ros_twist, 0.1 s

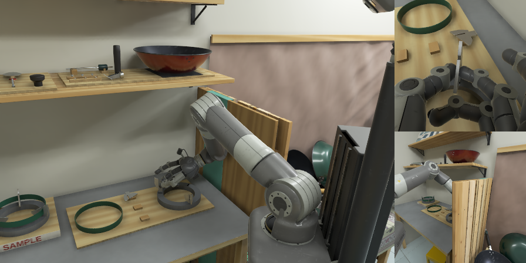R 538 -438 85, 80 32 -52, 32 -94 -8, 0, tips 0 -16 176, 30 71 178, 0 7 174, -30 -25 119. Base. Camera 215 776 809, 14 -93 -35, -99 -16 4

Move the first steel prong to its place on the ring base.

twist: {linear: {x: 0.002, y: 0.006, z: -0.017}, angular: {x: -0.06, y: 0.00, z: 0.00}}
gripper: {position: 0.000}
thumb: {thumb_x: 0.000, thumb_y: 0.000, thumb_z: 0.000}
index: {index_x: 0.000, index_y: 0.000, index_z: 0.000}
middle: {middle_x: 0.000, middle_y: 0.000, middle_z: 0.000}
ring: {ring_x: 0.000, ring_y: 0.000, ring_z: 0.000}
cmd_vel: {linear: {x: 0.000, y: 0.000}, angular: {z: 0.00}}
